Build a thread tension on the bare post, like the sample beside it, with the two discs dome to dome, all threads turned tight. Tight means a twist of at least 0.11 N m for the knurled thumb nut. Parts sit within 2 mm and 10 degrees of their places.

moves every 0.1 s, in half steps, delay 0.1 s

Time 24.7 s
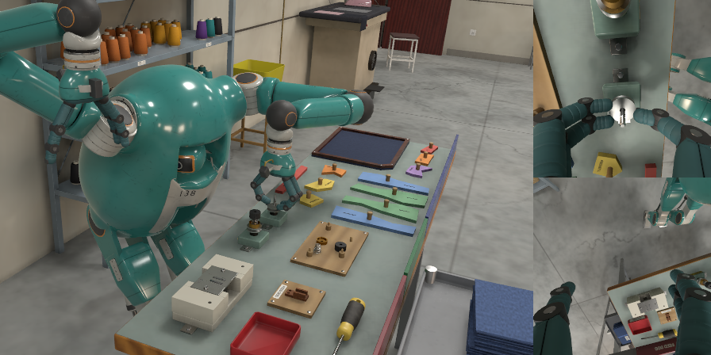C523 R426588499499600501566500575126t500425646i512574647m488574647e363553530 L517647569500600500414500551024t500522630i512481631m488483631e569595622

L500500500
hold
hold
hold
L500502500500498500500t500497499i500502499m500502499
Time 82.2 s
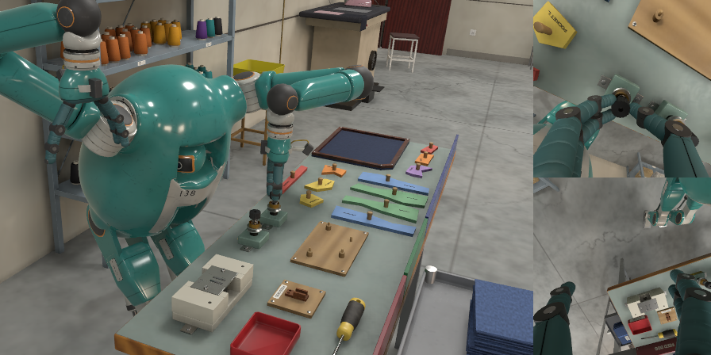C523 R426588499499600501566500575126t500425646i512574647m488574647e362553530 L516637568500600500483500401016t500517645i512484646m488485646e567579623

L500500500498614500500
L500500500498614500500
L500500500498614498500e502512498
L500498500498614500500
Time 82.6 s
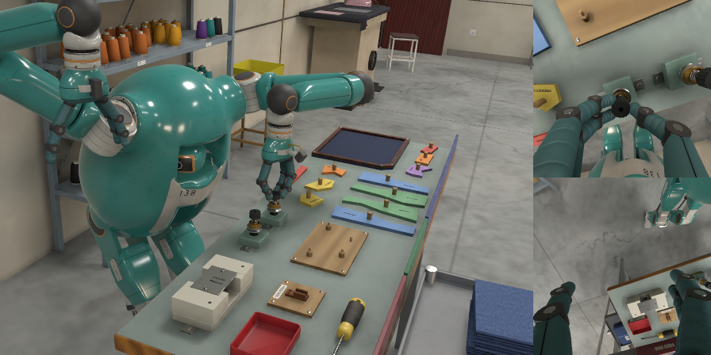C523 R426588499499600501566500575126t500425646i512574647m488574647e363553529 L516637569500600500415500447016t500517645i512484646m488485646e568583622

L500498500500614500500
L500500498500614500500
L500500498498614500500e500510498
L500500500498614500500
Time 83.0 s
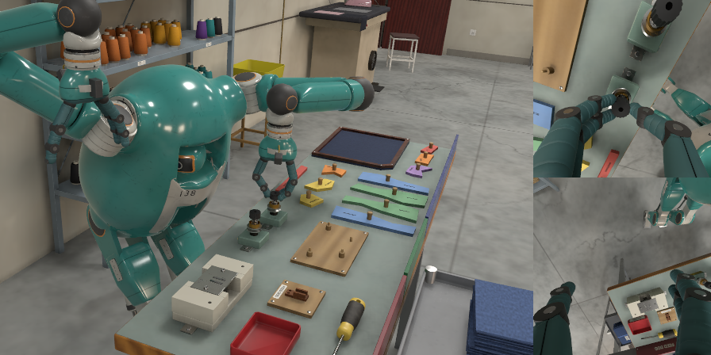C523 R426588499499600501566500575126t500425646i512574647m488574647e363553529 L516637569500600501404499527016t500517645i512484646m488485646e568586622

L500498500498614500500
L500500500500616500500
L500500498500616500500
L500498498498614500500e500510498
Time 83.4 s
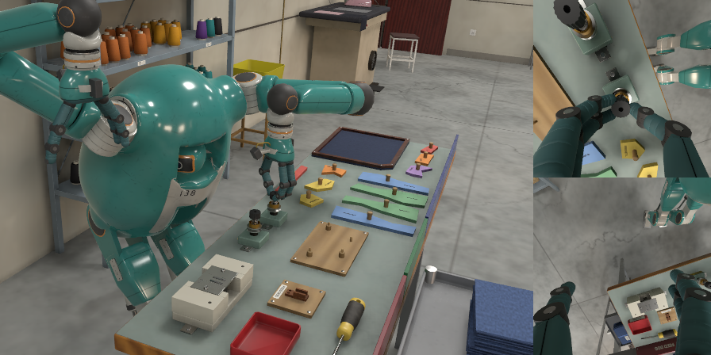C523 R426588499499600501566500575126t500425646i512574647m488574647e363553529 L517637569500600500455499589016t500517645i512484646m488485646e569590621

L500500500498614500500
L500500500498614500500
L500500500500608500500t500491496i500508497m500506498
L500500500500568498500t500497499i500503499m500502499
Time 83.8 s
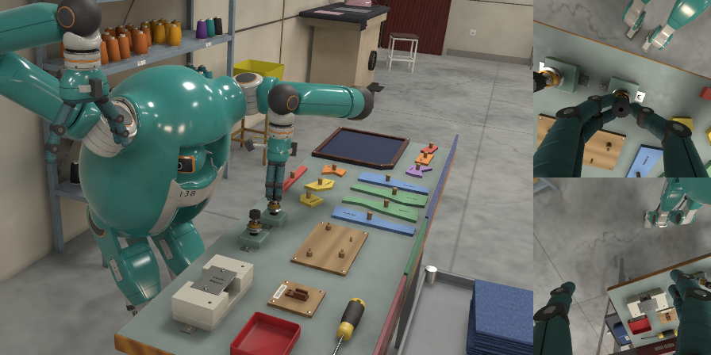C523 R426588499499600501566500575126t500425646i512574647m488574647e363553529 L517637569500600500536500593016t500517645i512483647m488485646e569593621

L500500500500488500500t500501500i500499500m500499500
Lt500502500i500499500m500497500
Lt500503500i500497500m500496500
hold
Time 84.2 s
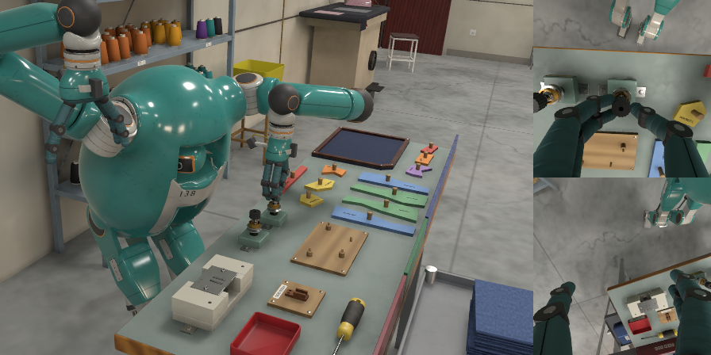C523 R426588499499600501566500575126t500425646i512574647m488574647e363553529 L517637569499600500539500592020t500520645i512481647m488484646e569593621

Lt500501500m500498500
Lm500498500
Lm500498500
L500498500500496500500t500501500
L500498500500490500500
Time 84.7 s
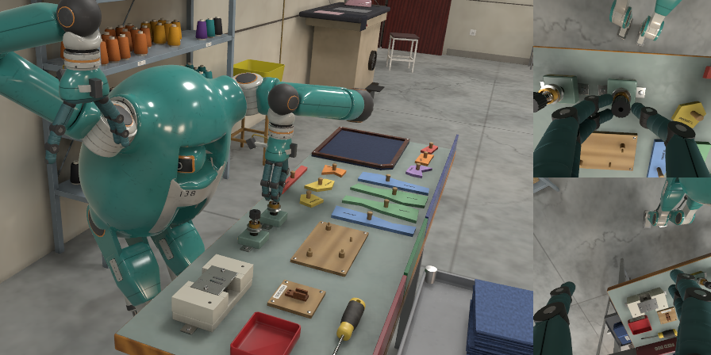C523 R426588499499600501566500575126t500425646i512574647m488574647e363553529 L517637569499600500538500592025t500521645i512479647m488480646e569593621

L500498500500474500500
L498500502500454500500
L498500502500436500500
L498500500500422500500
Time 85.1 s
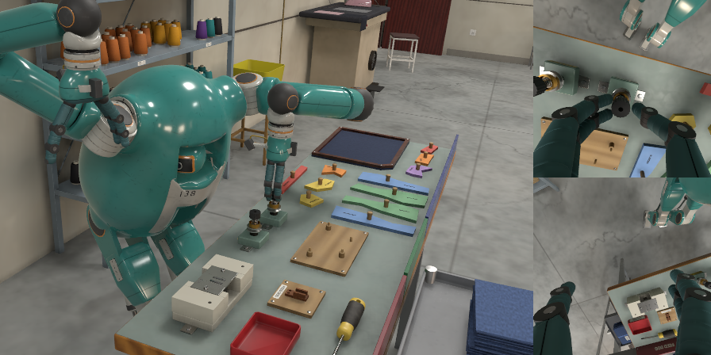C523 R426588499499600501566500575126t500425646i512574647m488574647e363553529 L517637569500600500508500600026t500522645i512479647m488480646e569592621

L498500500502412502500e501486504
L498500500502408502500t500497500i500504500m500502500
L500500500500420500500t500495500i500505500m500504500
L500500500500436500500i500505500
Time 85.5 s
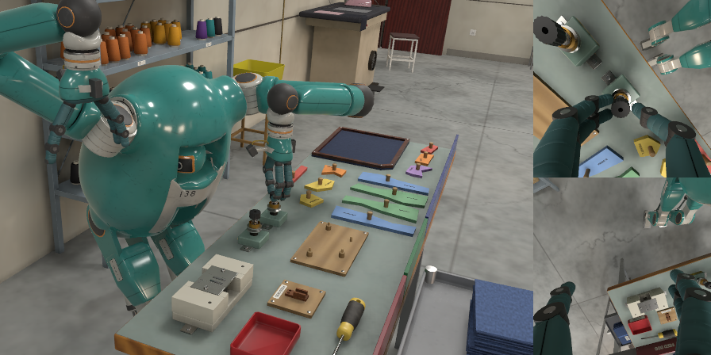C523 R426588499499600501566500575126t500425646i512574647m488574647e363553529 L516637569500600500448500585022t500520645i512482647m488481646e569589621

L500500500500458500500t500495500i500502500m500504500
L500500500500480500500t500499500m500499500
L500500500500494500500t500495498i500505498m500503499
Lt500490496i500509497m500507498
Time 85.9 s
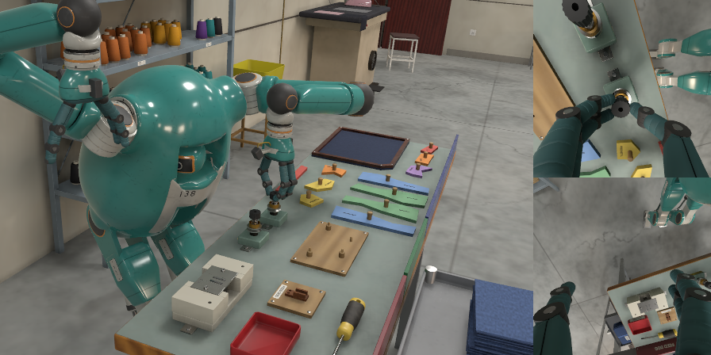C523 R426588499499600501566500575126t500425646i512574647m488574647e363553529 L516637569500600500432500573019t500518646i512483647m488482646e569589622

Lt500486494i500512495m500511496
hold
Lt500488495i500510496m500508497
L500498500500514500500t500491497i500508498m500506498
L500498500500532500500
L500498500500542500500
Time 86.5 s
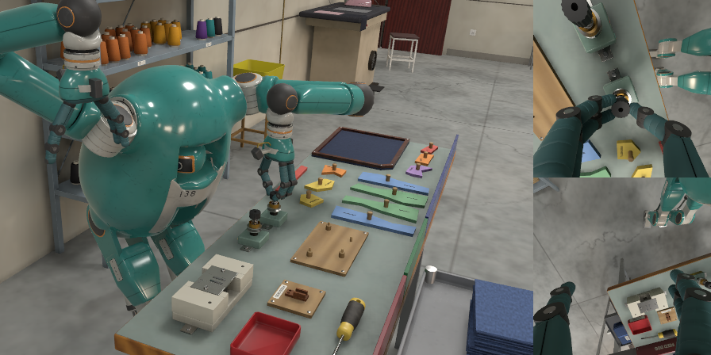C523 R426588499499600501566500575126t500425646i512574647m488574647e363553529 L516637569500600500437500578016t500517645i512484647m488484646e569589621

L500500500500542500500t500489496i500510497m500507498
L500500500500528500500t500488495i500511496m500508497
Lt500486494i500512495m500509497
Lm500508497
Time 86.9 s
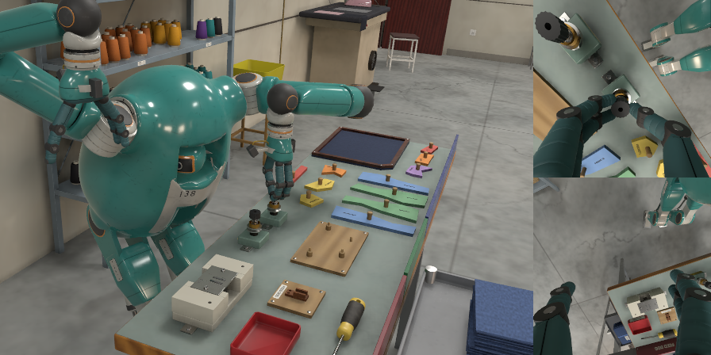C523 R426588499499600501566500575126t500425646i512574647m488574647e363553529 L516637569499600500457500590016t500517645i512484647m488485646e569590621

hold
L500498500500502500500i500512496
L500498500500516500500e500492502
L500500500498532500500
L498500500498540500500
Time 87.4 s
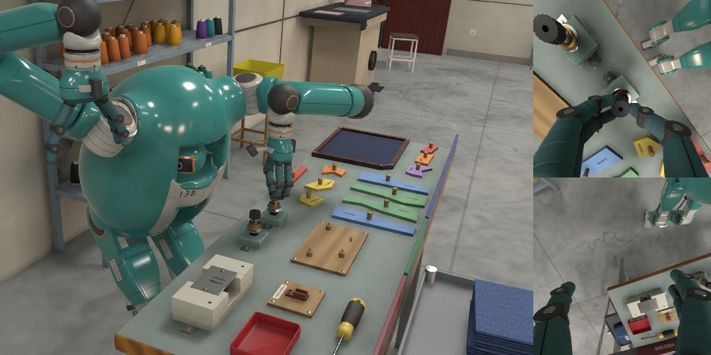C523 R426588499499600501566500575126t500425646i512574647m488574647e363553530 L517637569500600500464500593015t500517645i512483647m488485646e569590622

L498498500500540500500
L496498499500528500500
L496500499500514500500t500487495i500515494m500505498
hold
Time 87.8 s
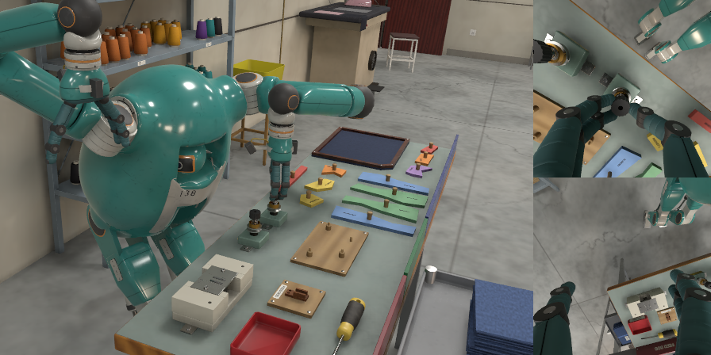C523 R426588499499600501566500575126t500425646i512574647m488574647e363553529 L517637569500600500486500599015t500517645i512483647m488487645e569591622

hold
L500500500500500500500
hold
L498500500
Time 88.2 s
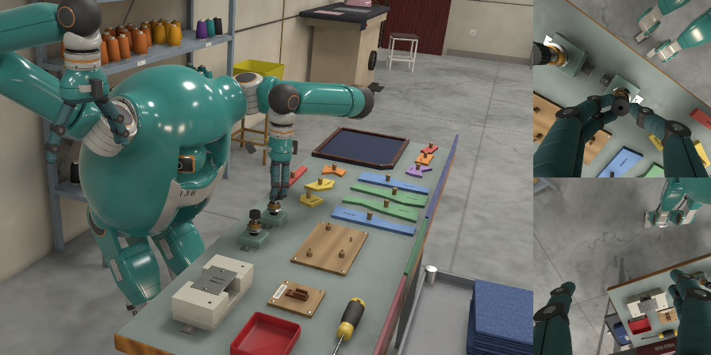C523 R426588499499600501566500575126t500425646i512574647m488574647e363553529 L517637569500600500486500599015t500517645i512483647m488487645e569591622

hold
L500500500500500500500
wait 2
Lm500504499
hold
L498500500t500493498i500508498m500502500
L496498499500500500500t500501500i500501500m500500499
L494498499500496500500t500502500i500499500m500499500
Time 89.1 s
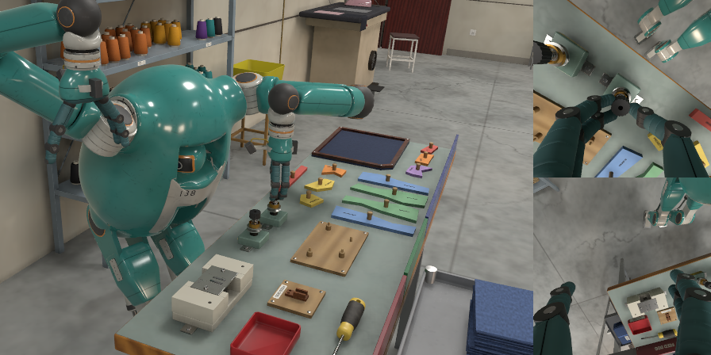C523 R426588499499600501566500575126t500425646i512574647m488574647e363553529 L517637569500600499485500599016t500517645i512482647m488487646e569591622

L494498499500494500500t500503500i500497500m500497500
L496498499500494500500t500503500i500496500m500496500
L496498499500494502500t500508500i500492500m500491500
L498494500t500511500i500490499m500484500
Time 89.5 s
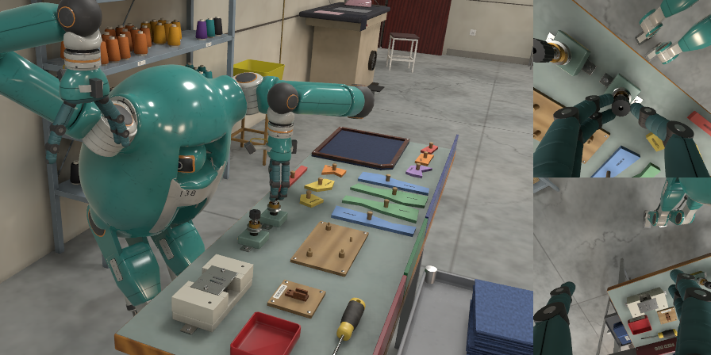C523 R426588499499600501566500575126t500425646i512574647m488574647e363553529 L517636569500600499481500598023t500521645i512479647m488483646e569590622

L500488500500498500500
L502478500m500492500
L500468500m500498500
L502454502t500501500
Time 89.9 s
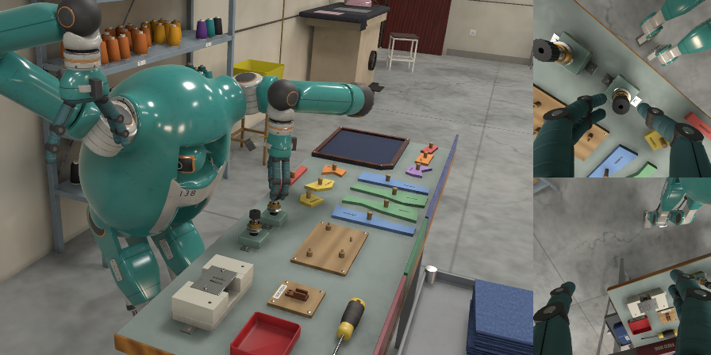C523 R426588499499600501566500575126t500425646i512574647m488574647e363553529 L516633569499600499479500598044t500531645i512470646m488469646e568588621

L504440503e494444509
L511426506e495432517
L520414510e491426527
L532418516e493432537
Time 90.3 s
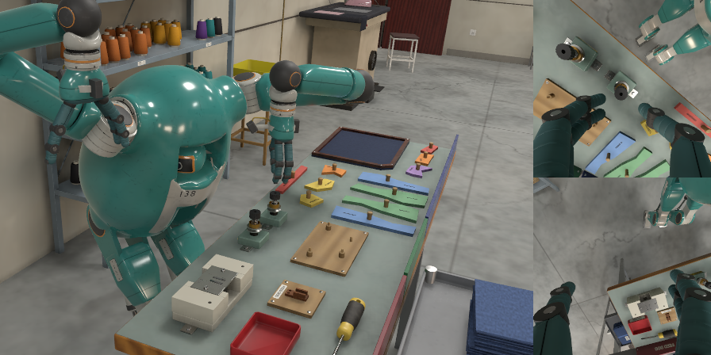C523 R426588499499600501566500575126t500425646i512574647m488574647e362553530 L518619570500600499479500598045t500531645i512470646m488469646e567575625

L544438525e499450549
L546466525e502466551
L535492519e505484540
L520508510e504498521
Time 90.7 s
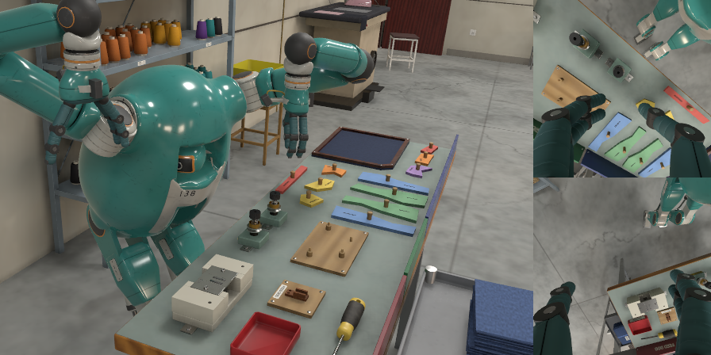C523 R426588499499600501566500575126t500425646i512574647m488574647e363553529 L527608574499600499479501598045t500531645i512470646m488469646e568567635

L509508504
hold
L500500500500500498500
hold
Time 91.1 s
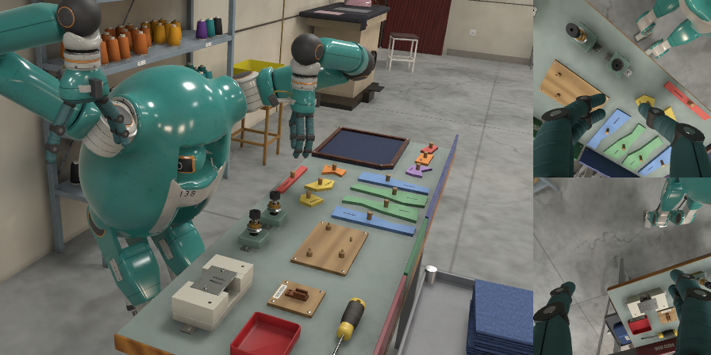C523 R426588499499600501566500575126t500425646i512574647m488574647e363553529 L529609575499600500479500598045t500531645i512470646m488469646e568568637

hold
hold
hold
hold
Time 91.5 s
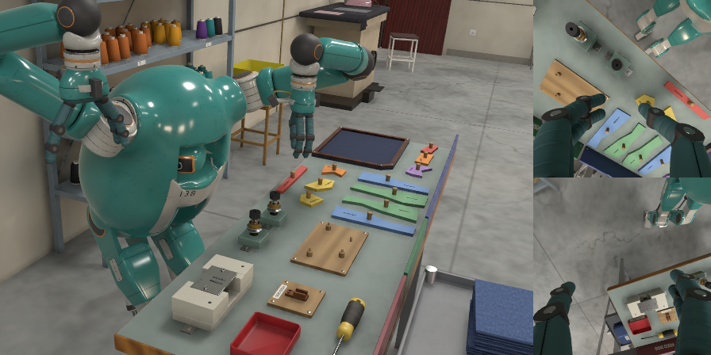C523 R426588499499600501566500575126t500425646i512574647m488574647e363553529 L529609575500600500479500598045t500531645i512470646m488469646e568568636

hold
hold
hold
hold
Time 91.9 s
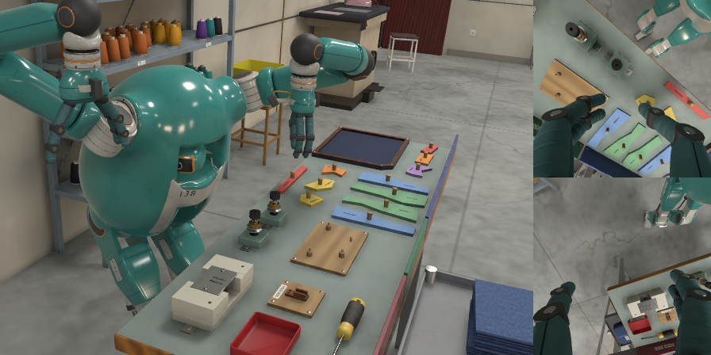C523 R426588499499600501566500575126t500425646i512574647m488574647e363553529 L529609575500600500479500598045t500531645i512470646m488469646e568568636

hold
hold
hold
hold
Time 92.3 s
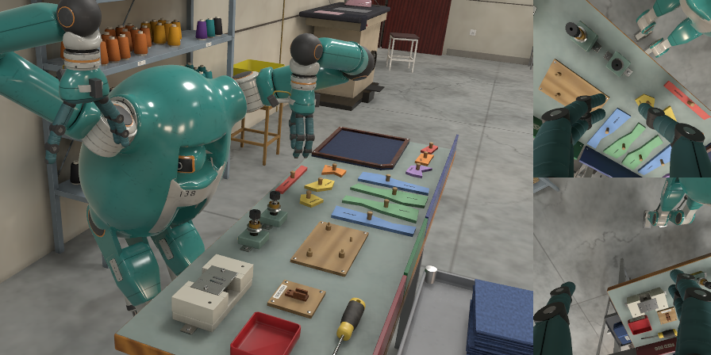C523 R426588499499600501566500575126t500425646i512574647m488574647e363553529 L529609575500600500479500598045t500531645i512470646m488469646e568568636

done
